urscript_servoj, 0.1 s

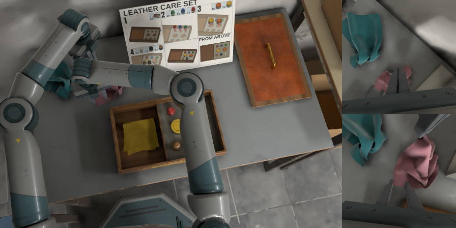R joints 98 5 -96 79 -82 86 -118, 629 70 31, 0 0 -100, 19 -98 0, 37. L joints 101 7 -100 48 104 -91 89, 776 71 81, 0 0 -100, 76 -65 0, 2. Torso joints 519. Base. Camera 145 -124 1264, 29 -6 -95, -17 -99 1
servoj([1.7071, 0.0852, -1.6721, 1.3761, -1.4247, 1.5054, -2.0532]) # right
rq_move(181) # right
servoj([1.7645, 0.1271, -1.7486, 0.8379, 1.8125, -1.5867, 1.5619]) # left
rq_move(250) # left
set_torso([0.519])
set_base([0.000, 0.000, 0.0000])

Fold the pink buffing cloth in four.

servoj([1.6945, 0.0859, -1.6923, 1.3790, -1.4330, 1.4832, -2.0711]) # right
servoj([1.7647, 0.1274, -1.7486, 0.8382, 1.8126, -1.5869, 1.5633]) # left
rq_move(253) # left
